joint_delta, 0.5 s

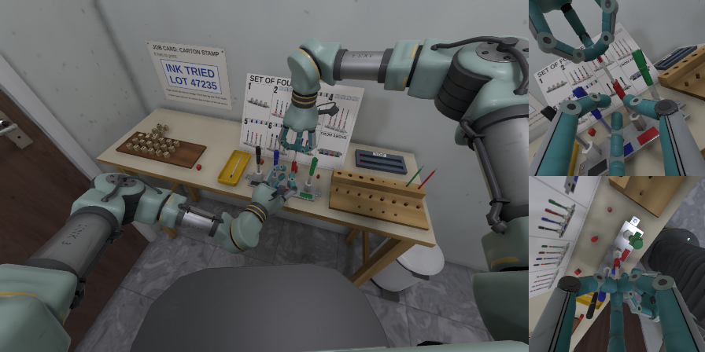R joints 104 23 -108 81 -104 96 46, 569 -122 185, 1 0 -100, -94 34 -1, 0, tips 0 -7 132, 7 3 132, -6 3 132. L joints 68 16 -117 107 -18 -84 -131, 534 -90 113, 82 -57 0, -57 -82 0, 21, tips 0 19 145, 16 -9 145, -17 -10 145. Torso joints 362. Base. Camera 106 -5 594, 66 -3 -75, -5 -100 0

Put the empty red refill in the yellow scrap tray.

R577488503465535577435500t500504498i492498495m507496494 L600482548529617525453501t500499501i500500501m501500502 B500500500
